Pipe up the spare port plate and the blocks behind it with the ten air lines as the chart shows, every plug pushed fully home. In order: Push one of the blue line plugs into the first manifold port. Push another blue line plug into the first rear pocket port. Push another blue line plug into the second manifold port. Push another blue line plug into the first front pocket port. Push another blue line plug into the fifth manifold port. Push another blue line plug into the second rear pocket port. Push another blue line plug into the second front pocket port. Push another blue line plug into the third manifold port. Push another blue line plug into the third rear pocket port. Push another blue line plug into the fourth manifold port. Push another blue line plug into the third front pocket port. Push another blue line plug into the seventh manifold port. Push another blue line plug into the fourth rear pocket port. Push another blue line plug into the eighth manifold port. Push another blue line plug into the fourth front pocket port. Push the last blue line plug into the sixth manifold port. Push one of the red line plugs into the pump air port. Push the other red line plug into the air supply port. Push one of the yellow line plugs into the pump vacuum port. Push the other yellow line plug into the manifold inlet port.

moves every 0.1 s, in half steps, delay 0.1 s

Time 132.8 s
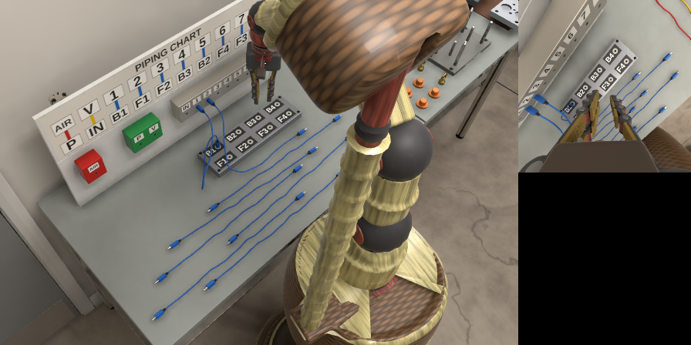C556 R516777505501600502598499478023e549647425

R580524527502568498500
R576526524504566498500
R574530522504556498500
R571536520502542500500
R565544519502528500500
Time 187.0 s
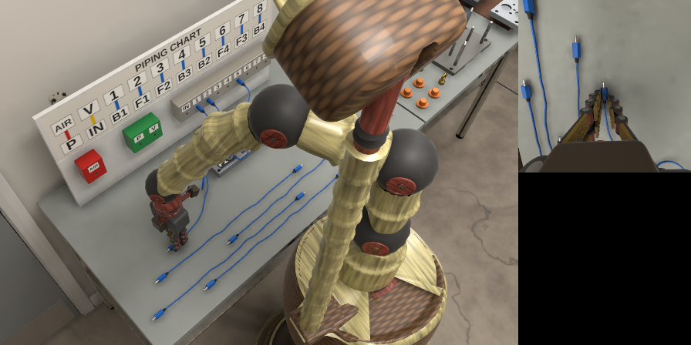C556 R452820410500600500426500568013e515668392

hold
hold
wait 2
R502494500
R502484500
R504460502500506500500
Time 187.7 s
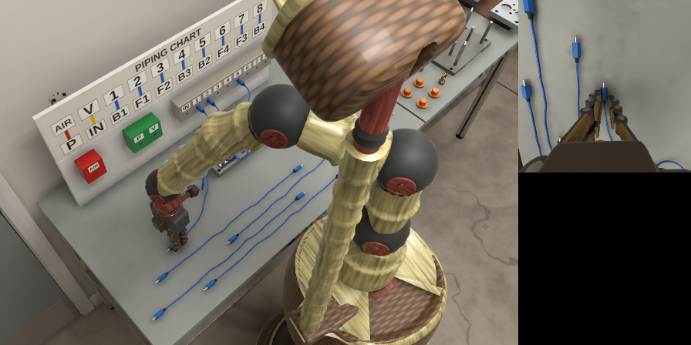C556 R451819410500600500426500567013e515668391

R507438507500512500500
R511414515500520500500
R514398521500528500500
R514386529500538500500
R515382533500544498500
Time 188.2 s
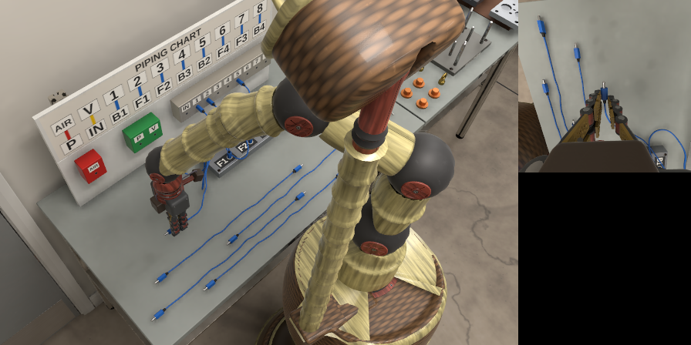C556 R454800413499600500439499579013e525659390

R519386540498546498500
R522398550500546498500
R531422567500546498500
R535444583500546498500
R542468600500548498500
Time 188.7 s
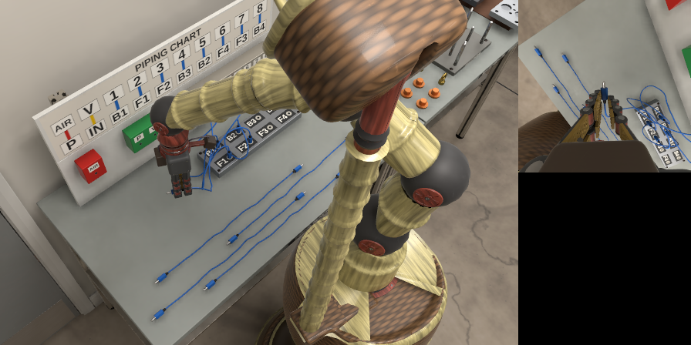C556 R460774430499600500481500598013e540647391

R549486610500548498500
R553494615500546498500
R552494617502546498500
R552492617504546498500
R552494617502546498500
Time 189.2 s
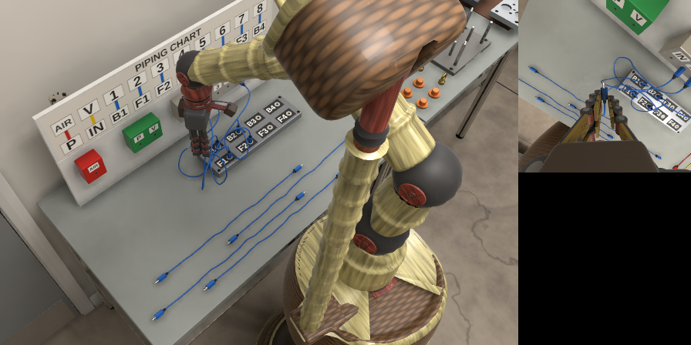C556 R472772456499600499520501598013e541647398

R550494617502546498500
R550494617502546498500
R552494617502546498500
R551496613502546498500
R542506600504540498500
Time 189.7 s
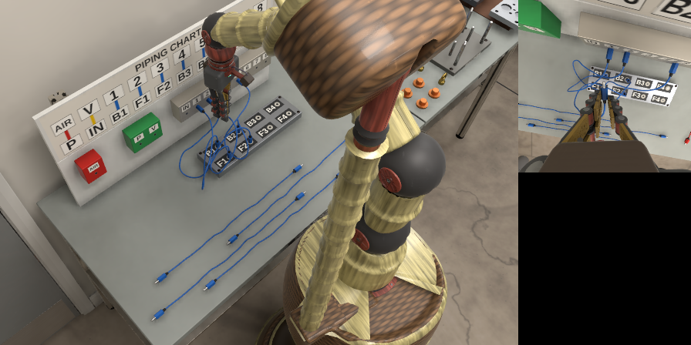C556 R486771490500600498561501579013e541651416

R529516583504530498500
R513528559502520500500
R499540540502510500500
R492544525502504500500
R491540515
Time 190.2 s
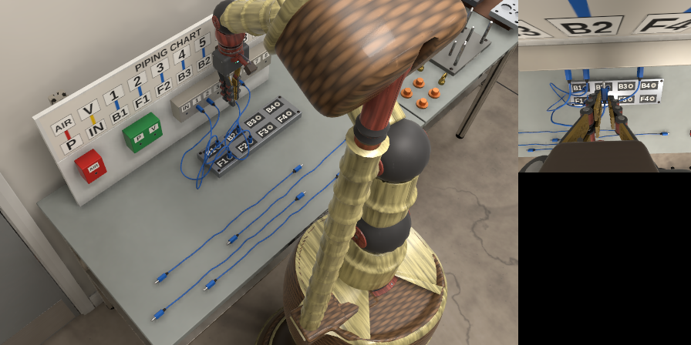C556 R489778504501600499573500568013e538657425

R493528509
R498518504
hold
R502500498
hold
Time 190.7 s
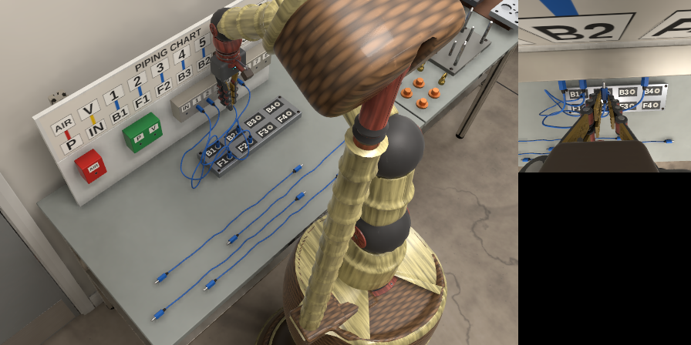C556 R488784506500600500574500568013e536661429

hold
R502496500
R502496500
R500496504
R495496508
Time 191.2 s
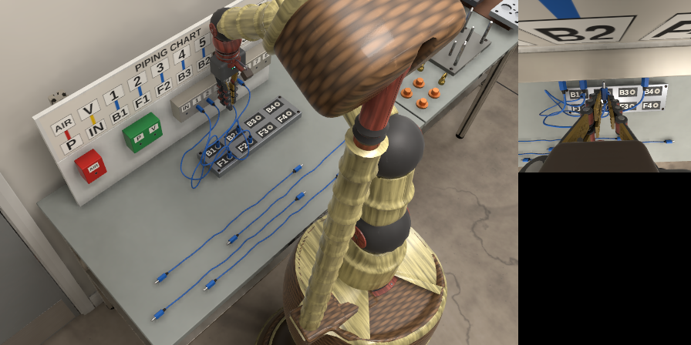C556 R487784506500600500574500568013e535661430

R491494511
R489494511
R491496511
R491496513
R489494515
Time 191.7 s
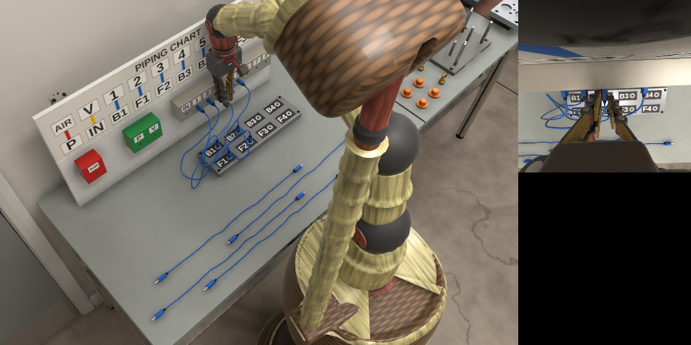C556 R485784509501600499574500568013e534662432

R489494515
R489494515504500502500
R489494515506500504500
R491494511
hold
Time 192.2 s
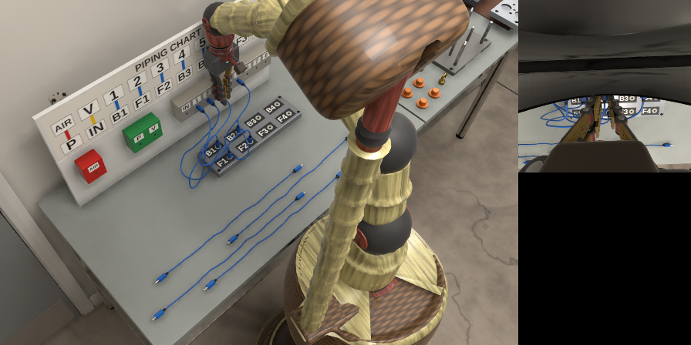C556 R483784511501600499573500568013e532664434

R500494504502500502500
R502496500
R504496498502500500500
hold
hold
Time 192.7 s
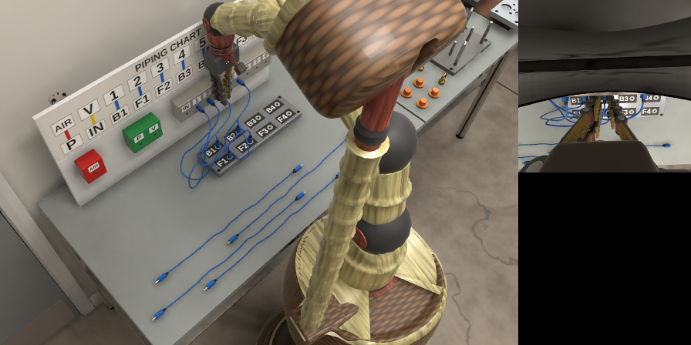C556 R483784511501600500573500568013e532664433

R504496500500502502510
hold
R504496500500500500500
hold
hold
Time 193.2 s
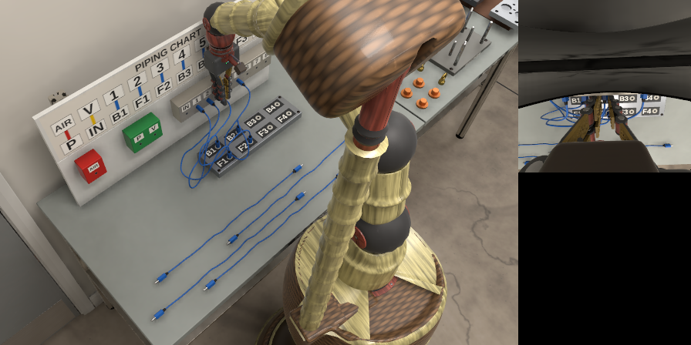C556 R483784511501600499573500568013e532664433

hold
hold
hold
R502496496
R504488496
R506476495
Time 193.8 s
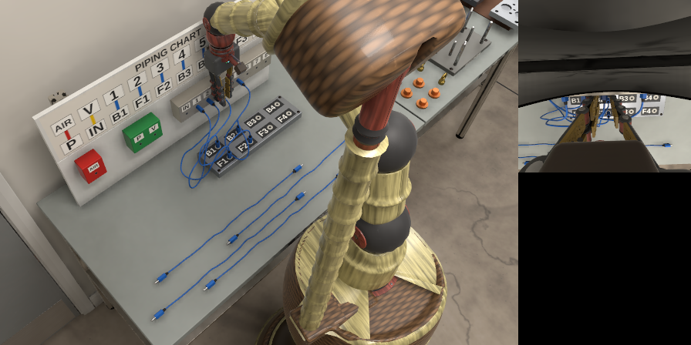C556 R483784511501600499574500568023e533663433

R515458485
R526446474500502500500
R541440463500508500500
R554446454500516500500
R564462453500530500500
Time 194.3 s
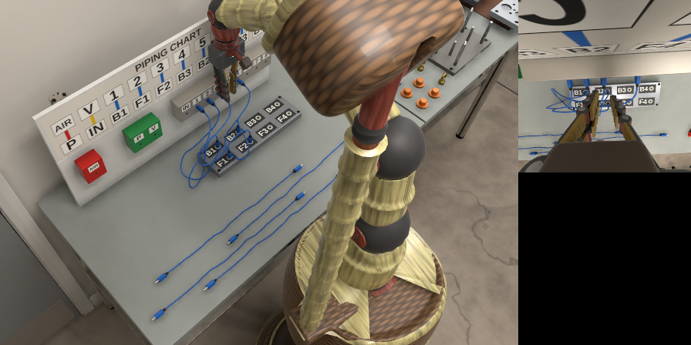C556 R488774506501600500575500566023e538656426

R568480454500544498500
R572498458500556498500
R574508460500564498500
R576510460500568498500
R576510460502568498500
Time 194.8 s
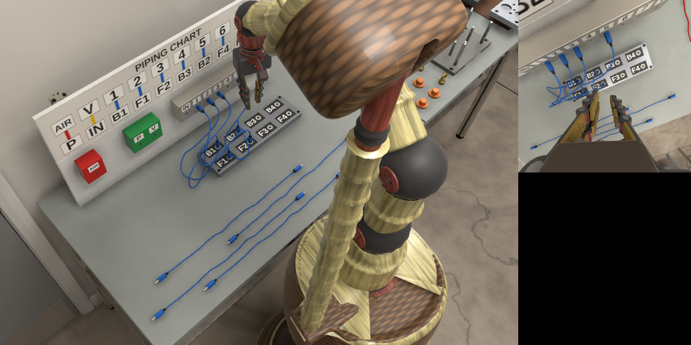C556 R507770493501600501597499523023e551647411

R576510458502566500500
R574510458502566500500
R574510460502566498500
R572512460502566498500
R571514462502564500500
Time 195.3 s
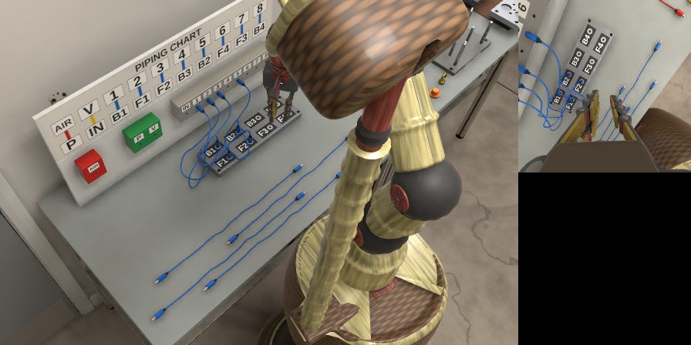C556 R525773483502600502595499468023e558644402

R567520464502558500500
R555530470502548500500
R538544479500534498500
R523562488500520498500
R510574495
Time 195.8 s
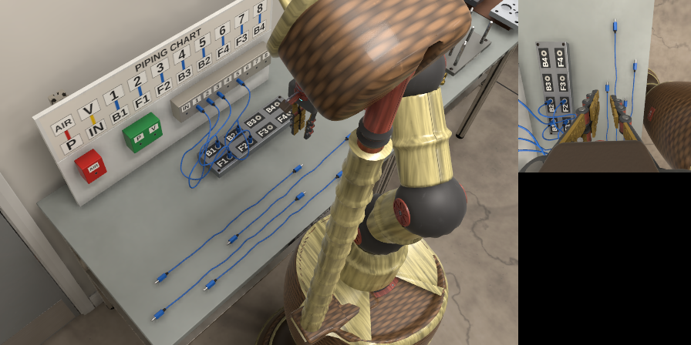C556 R540781474503600503569500427023e563644396

R504582494500502500500
R504580496
R504572496
R502558498
R500540498
